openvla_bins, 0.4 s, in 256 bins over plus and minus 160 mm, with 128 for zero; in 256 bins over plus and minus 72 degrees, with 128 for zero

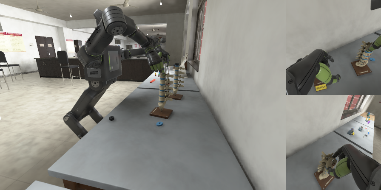R 117 -127 796, 39 86 32, 7 32 -95, 21, tips 16 21 124, 15 70 125, 7 45 63, -10 43 56, -22 41 51. L 148 -221 990, -13 99 -9, -95 -9 31, 32, tips 15 -14 124, 15 -79 125, 7 -44 74, -10 -40 66, -22 -40 59. Base. Camera 391, -1 -95 -31

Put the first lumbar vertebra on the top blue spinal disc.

128 128 128 128 128 128 60 127 115 130 126 141 130 128 128 128 128 128 128 128 128 128 128 128 128 128 128 128 87 128 128 128 128 128 128 128 128 128 128 128 128 128 128 128 128 128 128
